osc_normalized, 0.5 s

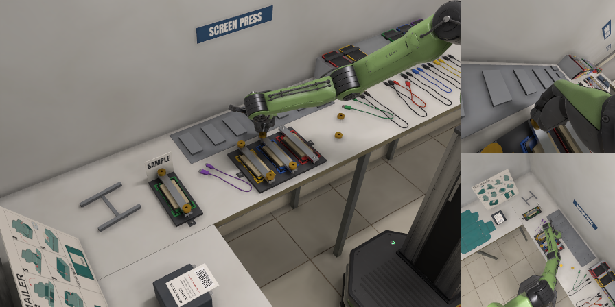R 403 -535 51, 1 1 -100, -83 -55 -1, 0, tips 26 51 117, 22 57 125, 6 60 125, -10 43 56. Base. Camera 1116 439 1128, -37 -61 -70, -85 52 -1

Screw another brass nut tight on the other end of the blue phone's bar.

[-0.010, 0.016, -0.005, -0.003, 0.007, -0.008, 0.11, -0.054, -0.292, 0.061, 0.021, 0.155, 0.031, 0.005, 0.154, 0.043, 0.000, -0.018, 0.058, 0.000, 0.000, 0.000]
